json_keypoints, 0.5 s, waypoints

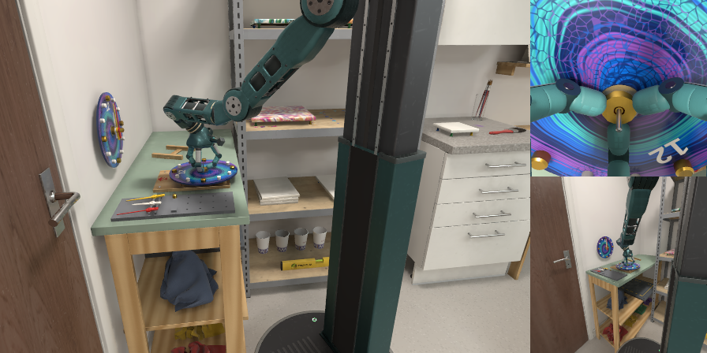R 276 -428 896, -1 0 -100, 100 4 -1, 22, tips 0 -20 136, 18 11 136, -15 9 136. Base. Camera 582 684 1330, -41 -83 -38, -89 45 0
{"arm": {"points": [277.1, -428.1, 1015.6, 254.7, -428.8, 895.9, 296.8, -427.2, 895.4], "thumb": [0.0, -19.7, 135.5], "index": [18.3, 10.6, 135.7], "middle": [-14.9, 8.6, 136.1]}, "base": [0.0, 0.0, 0.000]}

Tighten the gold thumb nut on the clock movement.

{"arm": {"points": [278.1, -425.1, 1014.6, 257.9, -436.3, 894.7, 297.4, -413.3, 894.6], "thumb": [0.0, -22.2, 135.8], "index": [18.0, 11.0, 135.5], "middle": [-15.9, 9.6, 136.1]}}
